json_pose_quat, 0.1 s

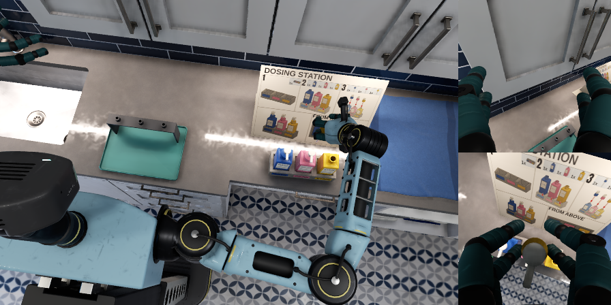R 446 -538 334, 55 19 -82, 32 -95 -1, 22, tips 18 -19 131, 19 19 131, -19 22 132, -19 -22 132. L 452 215 601, 84 -49 -24, -50 -86 0, 112, tips 19 66 131, 19 -66 131, -19 -66 131, -19 66 131. Base. Camera 29 -307 1201, 32 4 -95, 13 -99 0
{"right": {"position": [0.446, -0.538, 0.334], "rotation": [0.053, -0.940, -0.154, -0.299], "gripper": 0.022, "thumb": [0.018, -0.019, 0.131], "index": [0.019, 0.019, 0.131], "middle": [-0.019, 0.022, 0.132], "ring": [-0.019, -0.022, 0.132]}, "left": {"position": [0.452, 0.215, 0.601], "rotation": [0.163, 0.759, -0.204, 0.596], "gripper": 0.112, "thumb": [0.019, 0.066, 0.131], "index": [0.019, -0.066, 0.131], "middle": [-0.019, -0.066, 0.131], "ring": [-0.019, 0.066, 0.131]}, "base": [0.000, 0.000, 0.000]}

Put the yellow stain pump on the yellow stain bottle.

{"right": {"position": [0.431, -0.598, 0.301], "rotation": [0.048, -0.941, -0.151, -0.299], "thumb": [0.019, -0.019, 0.131], "middle": [-0.019, -0.001, 0.123], "ring": [-0.019, 0.002, 0.123]}, "left": {"rotation": [0.162, 0.759, -0.204, 0.596]}}
